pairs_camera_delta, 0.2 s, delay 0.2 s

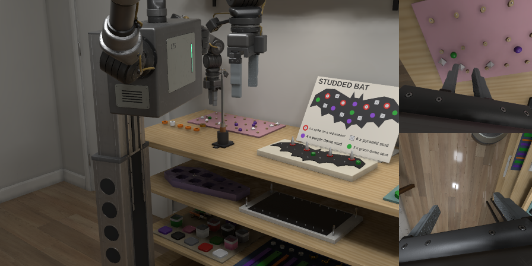R 102 -104 1113, 2 96 29, 38 -28 88, 110. L 67 -149 2463, 2 96 29, 44 25 -86, 28. Base. Camera 679, -2 -96 -29

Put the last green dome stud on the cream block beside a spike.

R: position x=+0 y=+0 z=+0 | L: position x=-16 y=+25 z=+36 rotation rx=-0.1 ry=-2.8 rz=-0.7 | base forward=+0 left=+0 turn_left=+0.0
